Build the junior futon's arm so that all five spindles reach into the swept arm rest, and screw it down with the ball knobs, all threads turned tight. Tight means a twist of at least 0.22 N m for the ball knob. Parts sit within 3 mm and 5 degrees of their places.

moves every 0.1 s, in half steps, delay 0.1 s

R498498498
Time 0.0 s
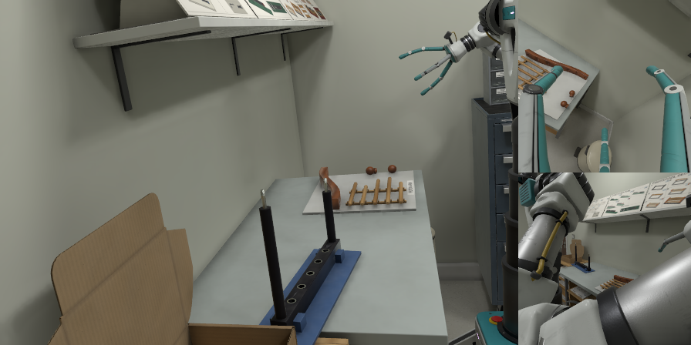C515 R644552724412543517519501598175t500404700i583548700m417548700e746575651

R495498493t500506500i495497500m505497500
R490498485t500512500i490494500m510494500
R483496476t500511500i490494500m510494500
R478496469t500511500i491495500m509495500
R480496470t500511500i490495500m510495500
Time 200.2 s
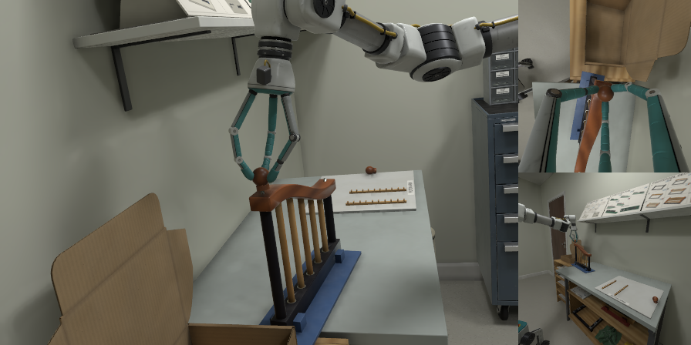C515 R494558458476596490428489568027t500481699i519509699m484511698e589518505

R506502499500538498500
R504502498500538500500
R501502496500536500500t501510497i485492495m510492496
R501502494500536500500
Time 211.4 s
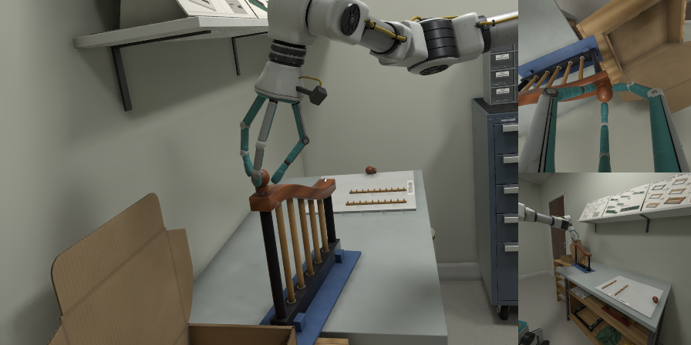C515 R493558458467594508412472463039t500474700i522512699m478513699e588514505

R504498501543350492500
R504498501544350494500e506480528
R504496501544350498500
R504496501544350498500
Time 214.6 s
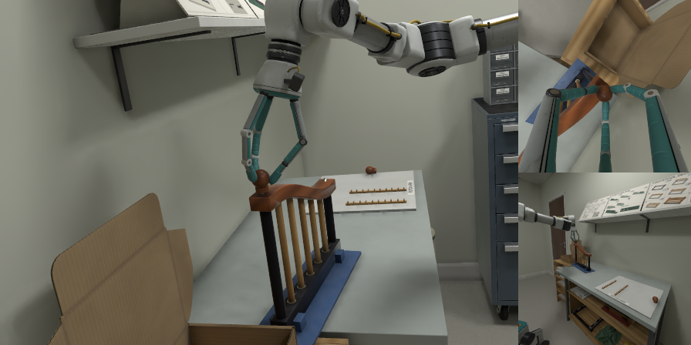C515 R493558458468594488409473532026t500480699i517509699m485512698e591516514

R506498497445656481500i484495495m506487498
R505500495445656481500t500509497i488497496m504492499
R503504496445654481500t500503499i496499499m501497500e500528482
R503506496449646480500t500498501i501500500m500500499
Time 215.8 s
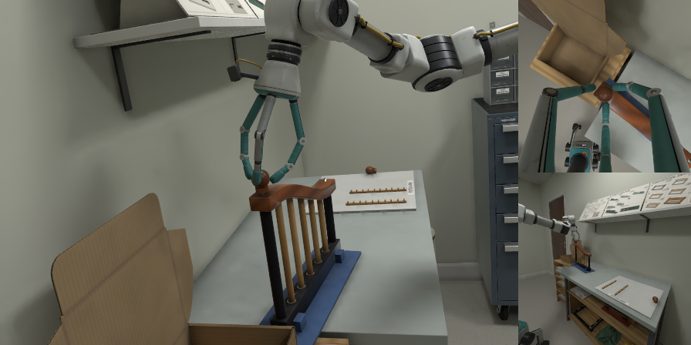C515 R493559458468594488523520595038t500473700i522511700m480514698e591524509

R502496498538386513500m498499501
R504496499549360518500i500501500e501470522
R504496499551350520500m499500501
R504498499553346519500
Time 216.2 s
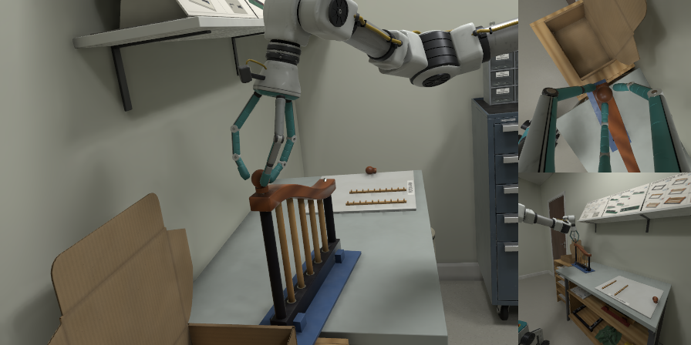C515 R493559458468594488466500594039t500473700i522513700m478513699e591521511

R504496499553346519500m499500500
R504496498553346517500
R504496498553346517500e502472512
R504496498553346517500
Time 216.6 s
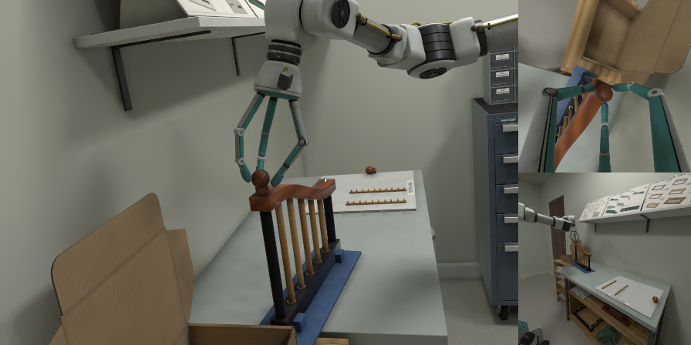C515 R493559458468594488410474534040t500473700i522513700m477513699e591517514

R504498499553344519500
R504496498553344519500
R502498498553344519500
R502496498553346519500e501474508
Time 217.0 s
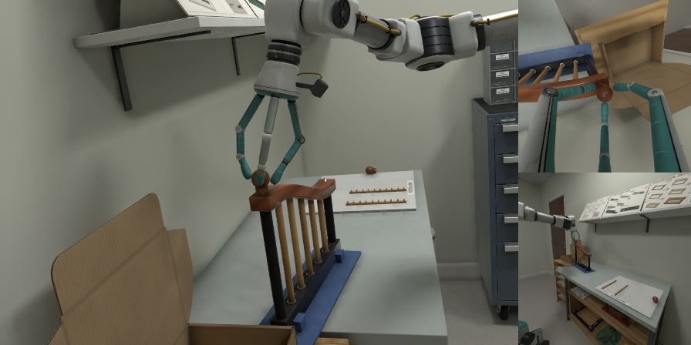C515 R493559458468594488421467449040t500473700i522513700m477513699e591513516

R502496500553346519500
R504496499553346519500
R504496499553346519500
R504498498553344519500
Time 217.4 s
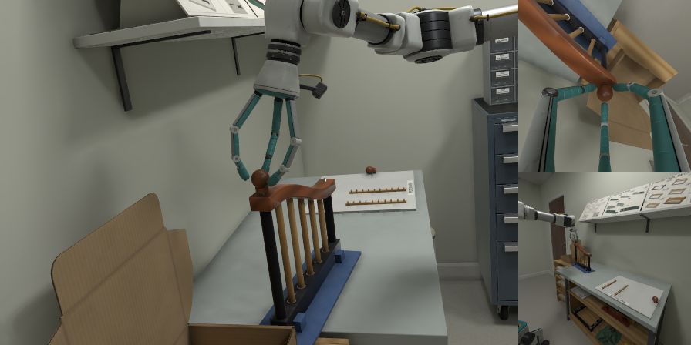C515 R493558458468594488491484402040t500473700i522513700m477513699e591509517

R504498498553344519500
R504496498553344519500e498482500
R504496498553346519500t500506500i496497500m504498500
R504498498553346519500
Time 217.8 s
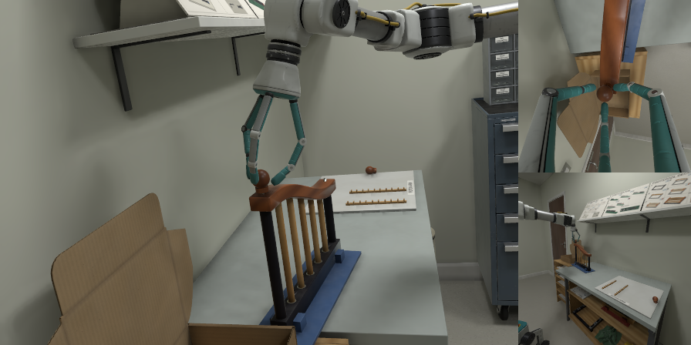C515 R493559458468594488568514428040t500474700i522513700m477513699e591507518

R504496499553346519500t500506500i496497500m504498500
R504498499553346519500t500506500i495498500m504498500e500482502
Rt500501500i499500500m504498500
R504498498506484503500t500504499i496497499m504498499
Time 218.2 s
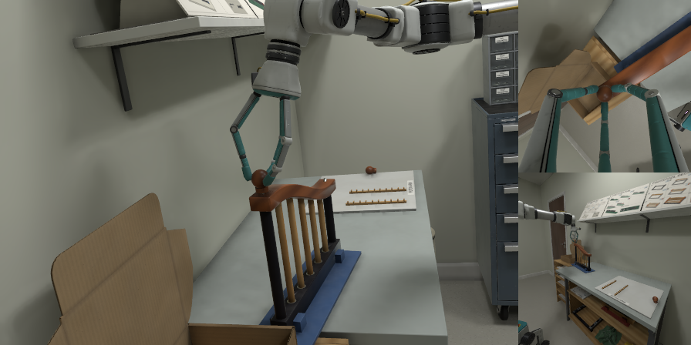C515 R493559458469594488594532507029t500480700i518511700m481511700e591505518

R504496498477570491500t500508497i492493497m509495497
R504496498458626485500t500512496i486490495m514493495
R504496499449646482500t500512496i485491494m513491495
R504496499447654483500
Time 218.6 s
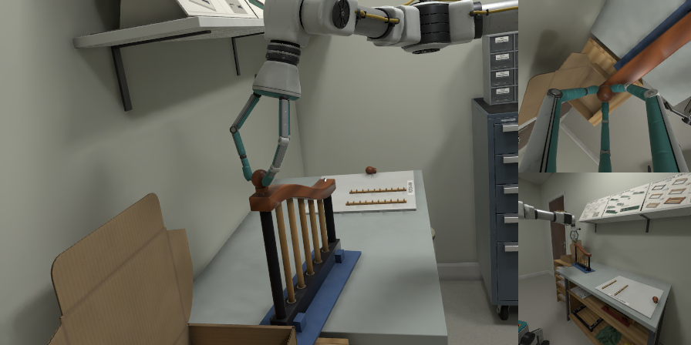C515 R493559458468594488593528476027t500481699i518509700m483512699e591505518

R504498499447654481500i485493495m511490496e499516494
R504498498447654481500m511491496
R504498498447654481500
R503500496447656481500
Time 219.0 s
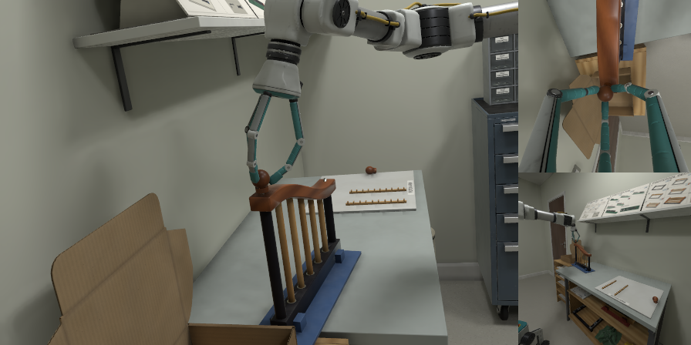C515 R493558458468594488544504410026t500482699i519510700m484510699e591507518

R503500496447656481500e499518490
R503502494445654479500
R503502494445654481500t500508498i482493493m510492496
R503502492445654481500
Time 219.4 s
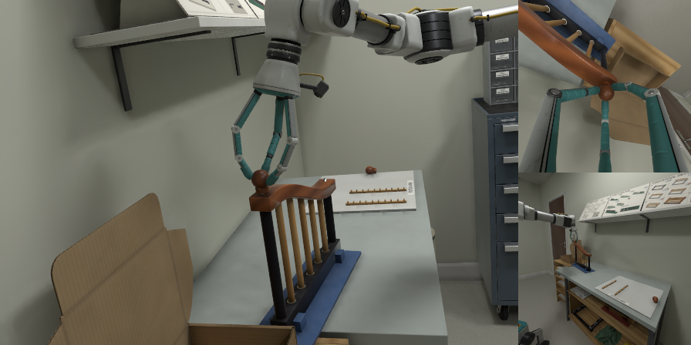C515 R493558459468594489462476411026t500483698i521510701m485510699e591510517

R501506492445656481500t500507499i481492493m510494496e499520492
R499506492445656481500i483490494
R499508494445654481500
R499508494445654481500t500509498i485490494
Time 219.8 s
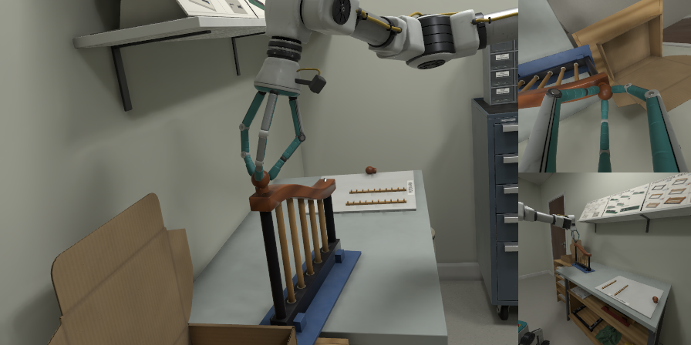C515 R494557458468594489408466478024t500482698i517511699m485509698e591513515

R497510494447654483500
R497510494447656483500e500530488
R497508494447656483500e500528488
R498508496445656481500i484494495m507495499e500528488
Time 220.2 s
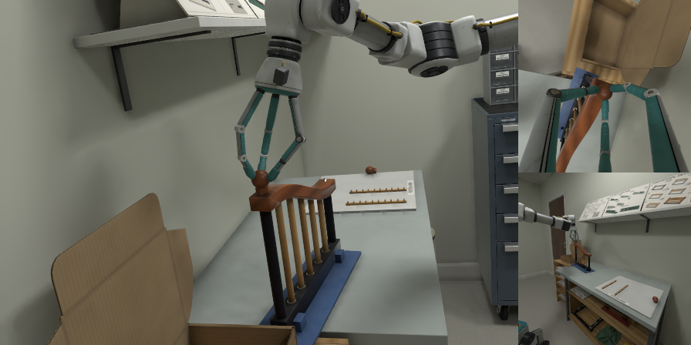C515 R494557458468594489423482562024t500482699i518508699m486510697e591517513

R498510496445654481500t500505499i492497498m504497500e500530486
R500508498445654481500t500499500i500501500m501499500
R500510498456630484500t500498500i501502500m499498500
R499510496470586490500t500498500i501503500m498498500
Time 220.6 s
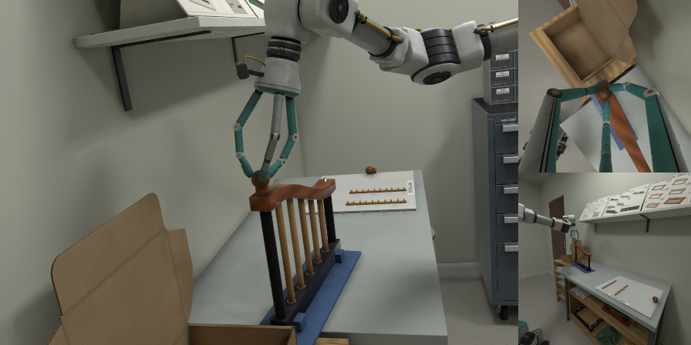C515 R494558458469594488495511599026t500481699i519507699m486513697e591520511

Rt500499500i502502500m497498500
R501500496t500498500i502502500m499498500
Rt500497500i502502500m499500500
hold
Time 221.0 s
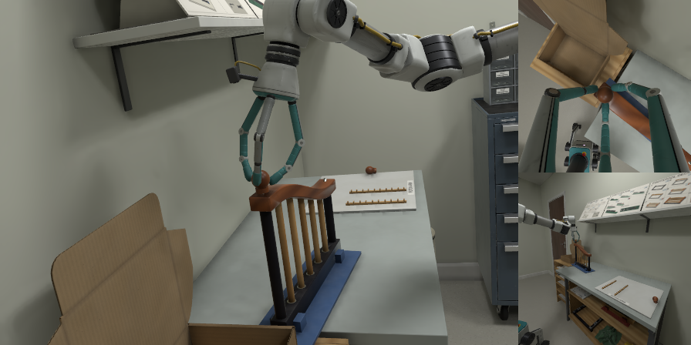C515 R493559458468594488522520595032t500478699i521510699m482513698e591523509

R504496499504492501500m499499499
R504496499517454506500m500499499
R504496499532408512500
R504496499544372516500e501472520
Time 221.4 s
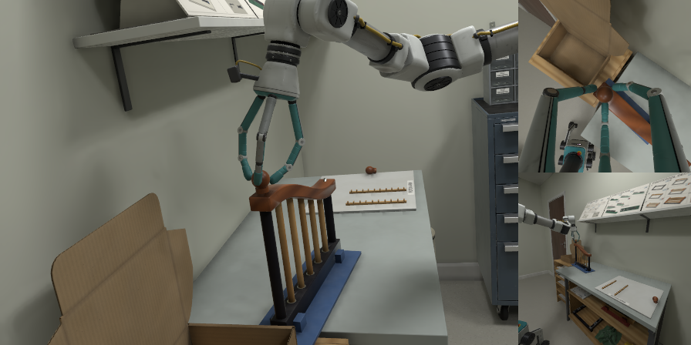C515 R493559458468594488512516598035t500476699i522511699m481512697e591523509

R502496498549354518500
R502496498551348520500
R502496498553346519500m501500500
R504496498553346519500
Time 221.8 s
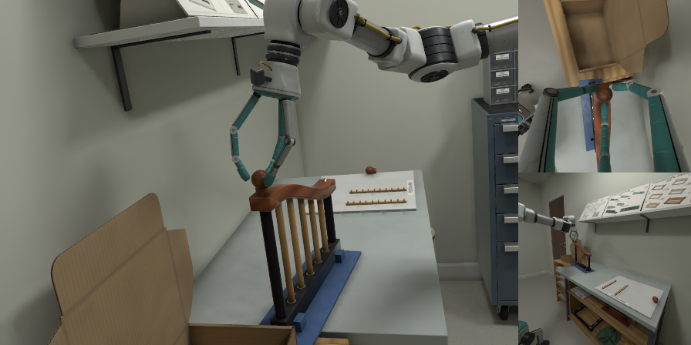C515 R493559458468594488439489579035t500476699i522511699m480512697e591519512

R504498498553344519500e500472512
R504496498553344519500
R504498499553344519500
R504496499553346519500
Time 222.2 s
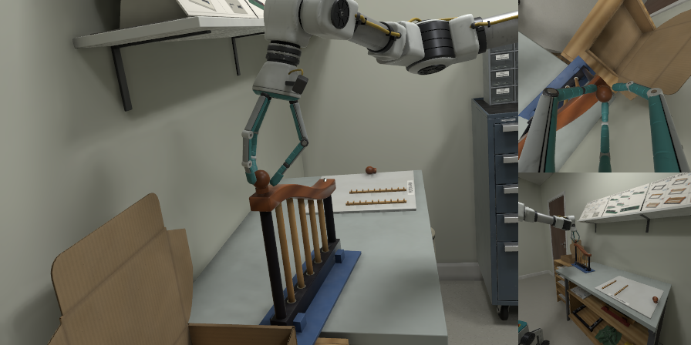C515 R493559458468594488405468502034t500476699i522511699m481512697e591515515

R504498499553346519500t500499500i501501500m498500501
R504498498553346519500t500498500i501502500m497501502e499476506
R504496498553346519500m497501502
R504496499553346519500m498501501
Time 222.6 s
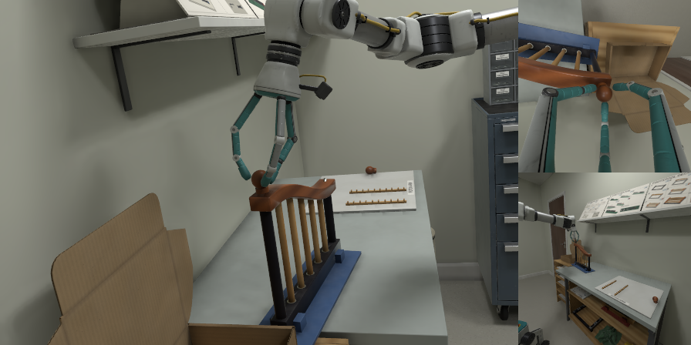C515 R493559458468594488442470424038t500475699i523512699m479513699e591512516

R504496499553346519500
R502498498555344519500
R502498498555344519500e500480500
R504496498555344519500
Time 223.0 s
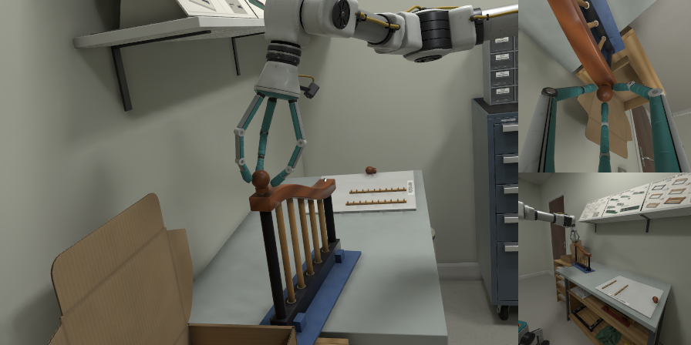C515 R493559458468594488522495403039t500474699i523513699m478513699e591509517

R504496498553346519500t500501500i498499500m501499500
R504498498553346519500t500504500i496498500m503498500
R504498499553346519500
R504496499553346519500t500503500i496498500m503498500e500486502
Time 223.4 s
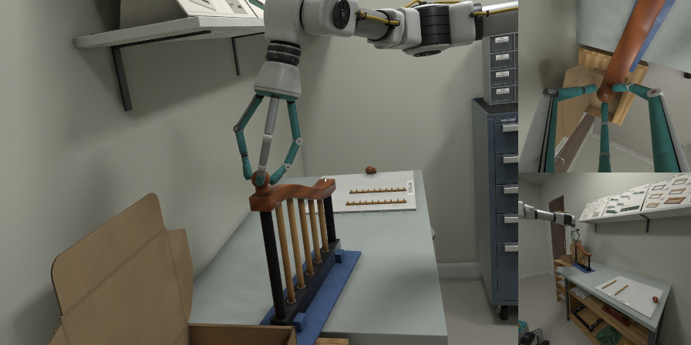C515 R493559458468594488586523454034t500477699i520511699m480512699e591506518

R504496498547360518500t500503500i496498500m503498500
R504496498521438507500t500503500i496498500m499500500
R502498498490528497500t500503501i501500500
R502498498464604486500t500501500i496497499m504498499e497508494
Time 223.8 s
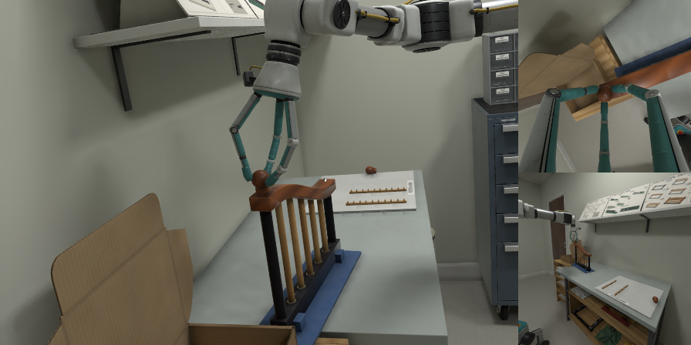C515 R493559458468594488593534518030t500480699i518512700m480511699e591504518

R504498498454638484500t500505498i490494497m510495498
R504498499449650480500t500508497i485492495m514493496
R504496499449654480500t500507498i487495496m510493497
R504496498447656481500t500506498i489497496m507494497e497518490
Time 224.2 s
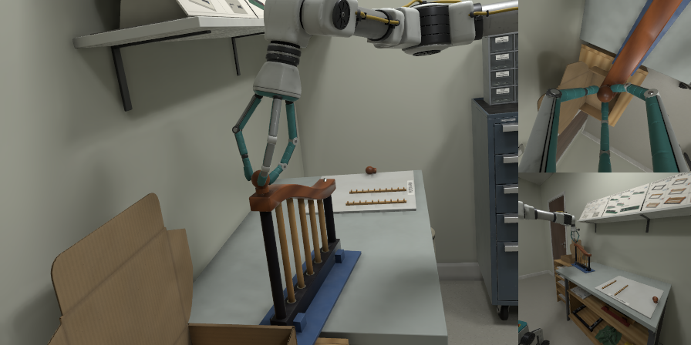C515 R493559458468594488582521446027t500481699i518509700m483511699e591506518

R504496498447656481500
R503498496447654481500t500505499e499512494
R503498496447654481500i487497496
R503498496447654481500t500506499i485496496m507493498
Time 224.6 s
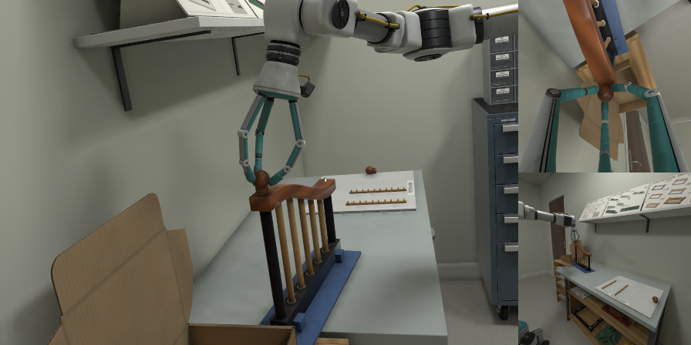C515 R493559458468594488514492401027t500481698i519509700m483510699e591508517

R503498496447656481500t500508498i484496495m509492497
R501496496447656483500t500510497i483497495m511492496
R502494498447656483500e501522492
R502492498447656483500i482498495
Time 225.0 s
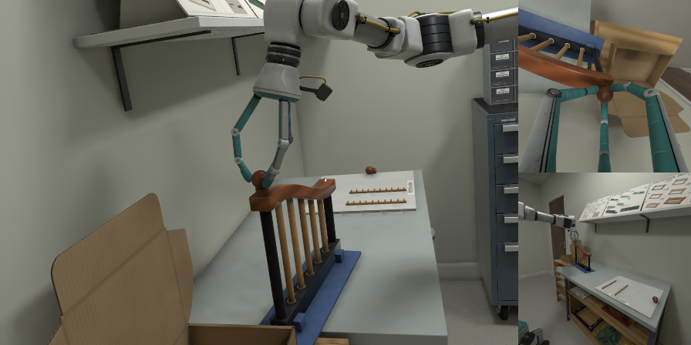C515 R493560458468594489435470430026t500481698i519508700m483509698e591512516

R502492498445656483500t500508498i481499494m510492497
R504496498445654481500i483495494m509493497e499520490
R502498498445654481500t500508498i490493496m508496498
R503498496445654481500t500508497i494491497m505497499
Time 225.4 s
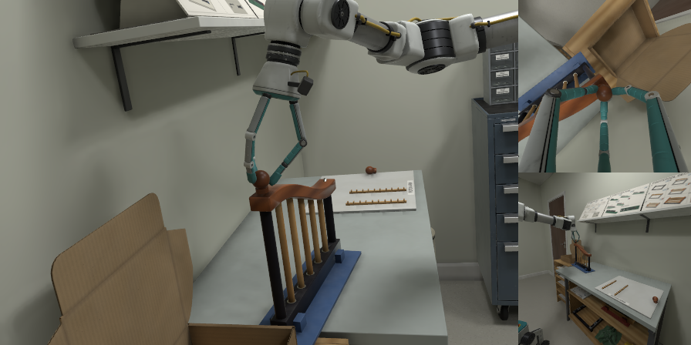C515 R493559458468594488406469511026t500479699i514513699m484508698e591515515

R503498496447656481500t500509497i492491497m505495499
R503498494447656481500t500511496i490491496m506493498e498522482
R503498494447656481500t500510497i491494497m505493499
R503496496447654481500t500503499i497498499m504499499
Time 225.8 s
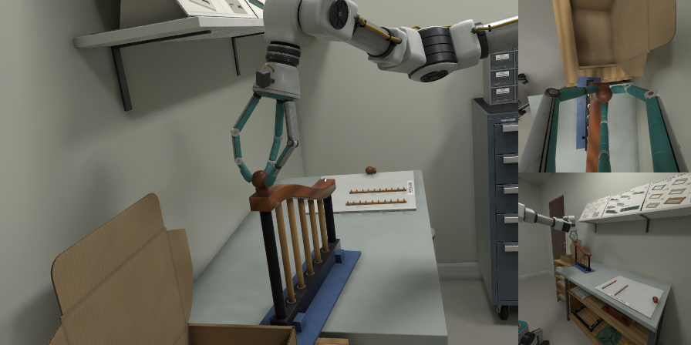C515 R493559458468594488446492584027t500479699i515510699m482509699e591519512

R504496498449648482500t500499500i501500500m502501499
R504498498462608487500t500497501i502501501m501500499
R504500498479564493500t500496501i502502500m500499499
Rt500496500m499499499
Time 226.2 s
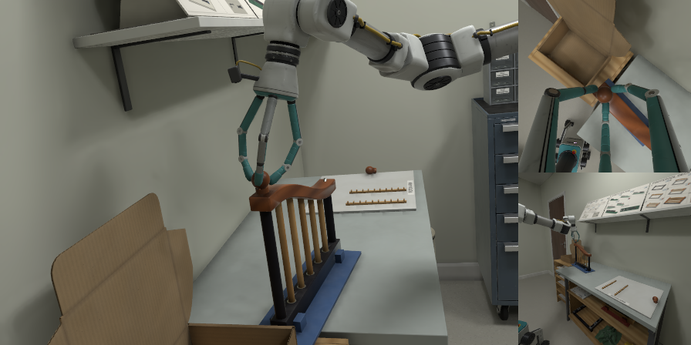C515 R493559458469594488516518597031t500477699i518511699m482513699e591523509

Ri501502500m498499499
Ri501501500
hold
R504498499508474503500i503501500m500500501e499490506
R504496499523430509500m499501501
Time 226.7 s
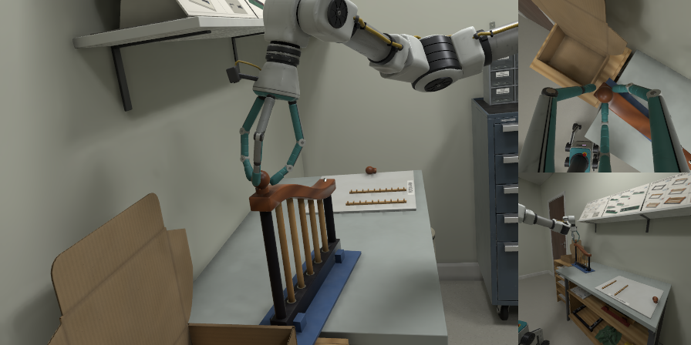C515 R493559458468594488523520595036t500474699i519513699m480512698e591524509

R504496499538388515500m498501501
R502494500547360518500i501500500e500472518
R504496498551350520500
R504498499553346519500
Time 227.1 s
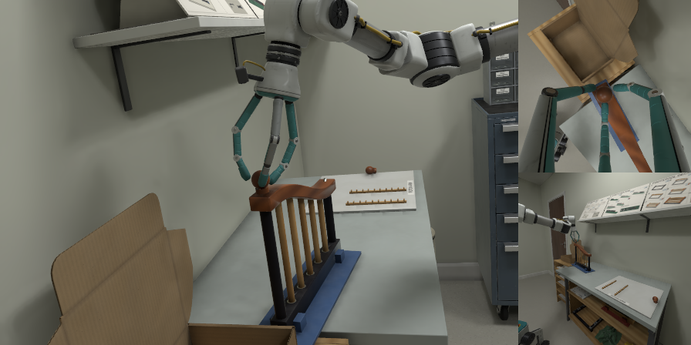C515 R493559458468594488476504597039t500474699i522514699m478513699e591521511

R504498499553346519500e500470516
R504498498553344519500m499500500
R502496498553346519500
R504496499553346519500
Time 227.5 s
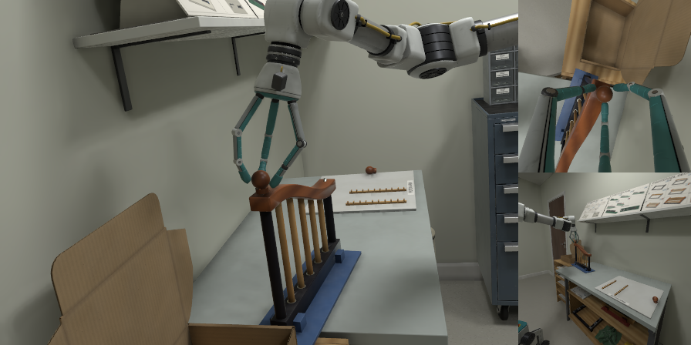C515 R493559458468594488414476545039t500474699i522513699m478513699e591516514

R504496498553346519500
R504496498553344519500e497476504
R504498498555344519500
R502496500553346519500
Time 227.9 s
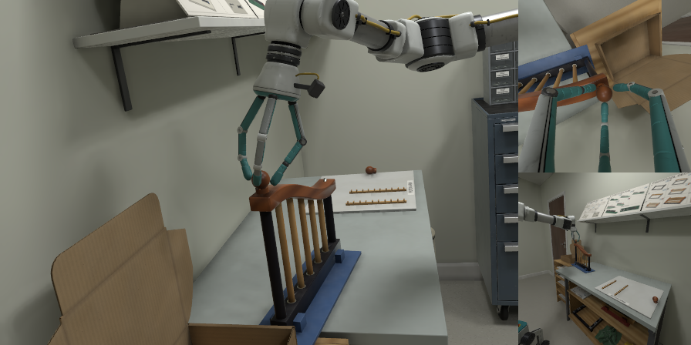C515 R493559458468594488415466459039t500474699i522513699m477513699e591513516

R504496499553346519500
R504496499553346519500e499478504
R504496498553344519500
R504498498553344519500
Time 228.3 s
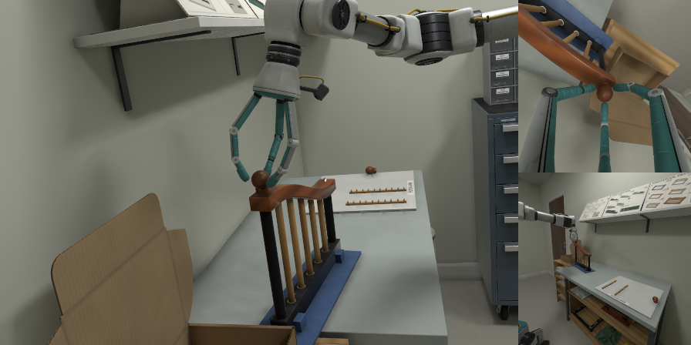C515 R493559458468594488480481404039t500474699i522513699m477513699e591510517

R504498498553346519500
R502496500553346519500
R504498499553346519500t500504500i496497500m503498500e498482500
R504496498553346519500
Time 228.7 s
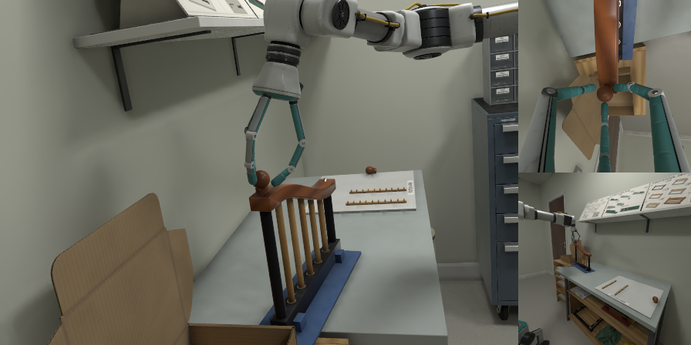C515 R493559458468594488560510421039t500474699i522513699m477513699e591507518

R504496498553344519500t500504500m503498500
R504496498553344519500t500504500i496498500m503498500
R502498500536394514500t500504500i496498500m503498500
R502496498506484503500t500499500i500499500m500501500e500496498
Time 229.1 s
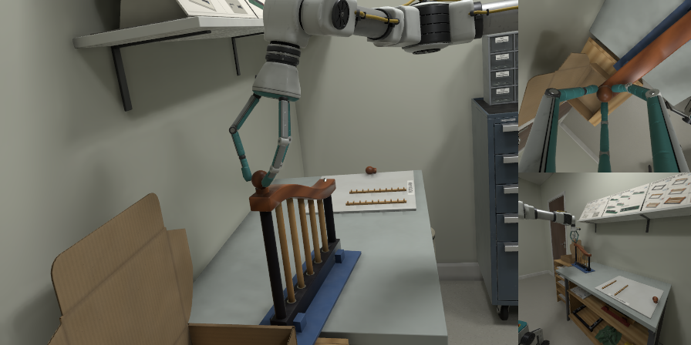C515 R493559458469594488595531497030t500479699i518511699m480511699e591505518

R504496498477572493500t500503499i495495498m506498498
R504496498458626485500t500508498i490493496m511495497
R504496498449646482500t500510497i485492495m514491496
R504496498447652483500i485495495e500514498
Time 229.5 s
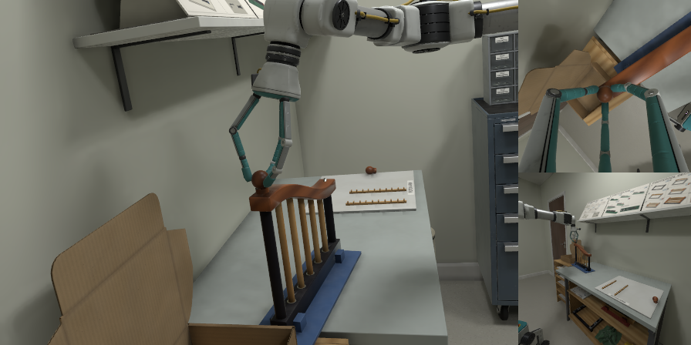C515 R493559458468594488594530486028t500481699i518509699m482512699e591505518

R504498498447654481500i484495495
R504498498447654481500m511491496
R504498498447656481500i484496495
R503500496447656481500
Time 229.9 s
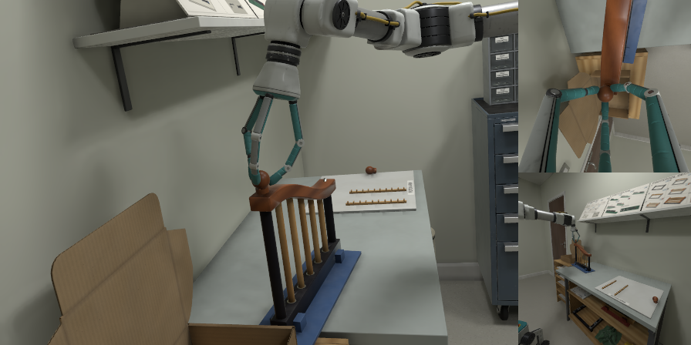C515 R493559458468594488553507415026t500482698i519508699m483511699e591507518

R503500496447656481500e499516492
R503500494445654481500
R501500494445654481500
R501502492445654481500t500505500i480497494m510492496
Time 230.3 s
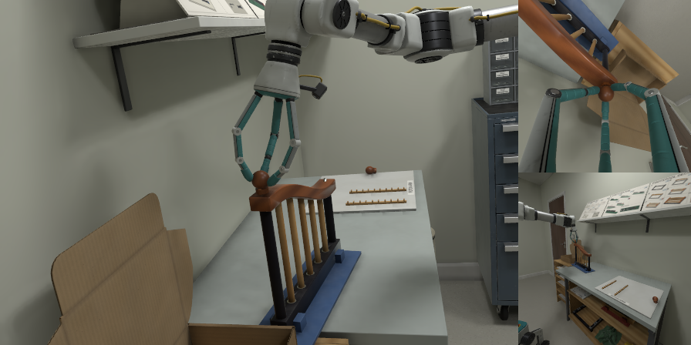C515 R493559459468594489471479406026t500483697i521509700m484511699e591510517

R499504494445654481500
R497506494445656481500t500507498i483494494m510496496e499524490
R497508494445656481500t500505499i489495496m507499497
R498508496447656481500t500504500i492495497m504500499
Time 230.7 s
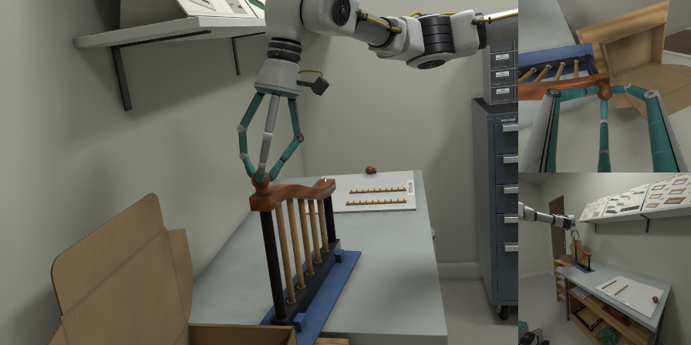C515 R494558458468594488412466467024t500481698i516511699m484508698e591513515

R498508496447654481500
R498508496447654483500e501528490
R500508498447656483500e501526492
R500508498447656483500e501526490
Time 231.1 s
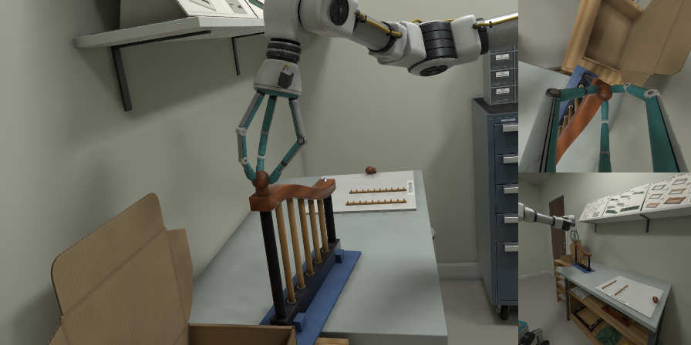C515 R493558458469594488417479552026t500480699i517509699m483511698e591517513

R500508498447656481500t500503499i496499499m502497500e500528484
R500508498447656481500t500499500i500501500m499497500e502532482
R502508498456630484500t500498500i501502500m498497500e500528484
R501506496470586490500t500498500i502502500m498497500
